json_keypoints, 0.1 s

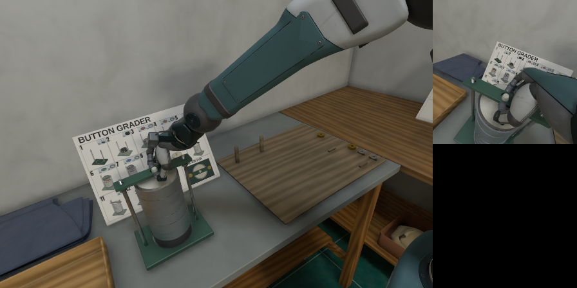R 647 166 230, 16 40 -90, 96 -27 5, 14, tips 17 26 107, 17 66 108, 6 45 62. Base. Camera 177 376 586, 63 -58 -51, -72 -68 -11
{"arm": {"points": [627.1, 117.8, 338.1, 630.1, 170.7, 229.1, 663.1, 161.5, 230.9], "thumb": [16.7, 26.1, 106.9], "index": [17.3, 66.2, 108.0], "middle": [6.3, 44.7, 62.4]}, "base": [0.0, 0.0, 0.000]}

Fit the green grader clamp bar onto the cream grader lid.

{"arm": {"points": [627.4, 117.7, 334.1, 637.0, 168.9, 225.5, 656.3, 163.6, 226.5], "thumb": [16.3, 31.2, 104.6], "index": [18.5, 58.4, 105.0], "middle": [6.3, 44.6, 62.4]}}
